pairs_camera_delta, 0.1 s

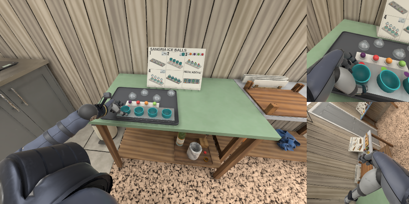R 502 0 31, 13 -70 70, 95 28 11, 96, tips 15 -12 123, 21 106 124, 4 106 125, -13 107 122, -28 104 102. L -169 44 669, 65 38 66, 36 61 -71, 39, tips 15 -9 124, 15 -83 126, 6 -43 69, -10 -40 61, -22 -40 55. Base. Head 34 41. Camera 515, 0 -76 -65

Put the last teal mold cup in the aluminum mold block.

R: position x=+0 y=+0 z=+0 rotation rx=+0.1 ry=+0.1 rz=-0.1 thumb thumb_x=+0 thumb_y=+0 thumb_z=+0 index index_x=+0 index_y=+0 index_z=+0 ring ring_x=+0 ring_y=+0 ring_z=+0 | L: position x=-5 y=-8 z=-6 rotation rx=+0.0 ry=-0.2 rz=+0.2 grip=-1 thumb thumb_x=+0 thumb_y=-2 thumb_z=+0 index index_x=+0 index_y=+2 index_z=+0 middle middle_x=+0 middle_y=+0 middle_z=+5 ring ring_x=+0 ring_y=+0 ring_z=+4 little little_x=+1 little_y=+1 little_z=+4 | base forward=+0 left=+0 turn_left=+0.0
